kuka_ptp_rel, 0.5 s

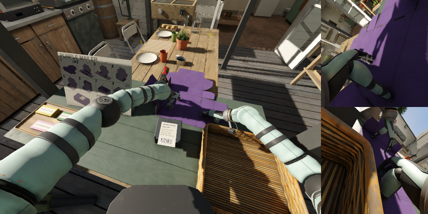R joints 22 49 -22 92 93 -57 -17, 491 -261 3, 6 17 -98, 69 70 17, 30, tips 12 10 91, 13 67 91, 5 37 63. L joints 82 6 -90 35 96 -34 6, 617 -78 12, 10 6 -99, -65 76 -2, 81, tips 12 10 103, 18 -89 104, 3 -88 104. Torso joints 258. Base. Head 0 45. Camera 124 -2 579, 63 0 -77, 0 -100 0

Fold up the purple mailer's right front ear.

R: PTP_REL {A1 0.49, A2 1.33, A3 0.58, A4 2.54, A5 0.63, A6 -0.37, A7 2.93}
R: GRIP(28.3)
L: PTP_REL {A1 0.09, A2 0.62, A3 -0.51, A4 1.20, A5 -0.56, A6 0.24, A7 1.10}
L: SET_thumb({thumb_x 0.5, thumb_y 1.2, thumb_z -0.5})
L: SET_middle({middle_x 0.6, middle_y -2.4, middle_z 0.2})
